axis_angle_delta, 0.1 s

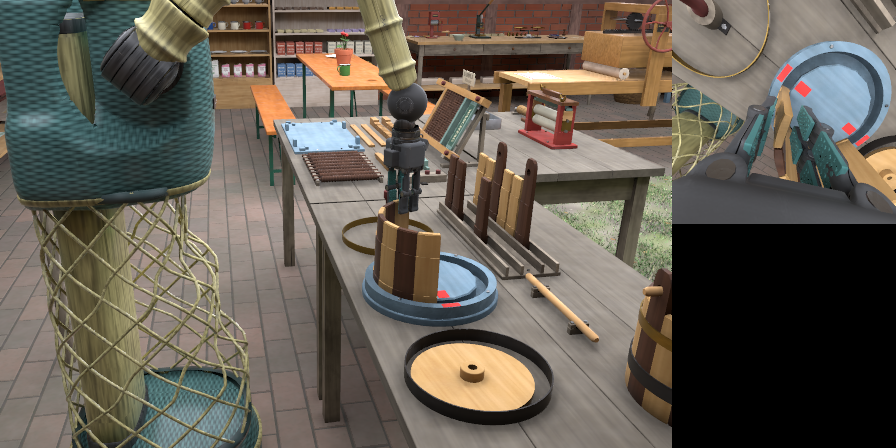R 635 -250 183, 0 0 -100, 45 -89 0, 30. Base. Camera 329 -1619 666, 10 93 -36, 99 -11 1

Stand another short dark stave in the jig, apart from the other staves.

position: -0.1 0.0 0.8
base: 0.0 0.0 0.0
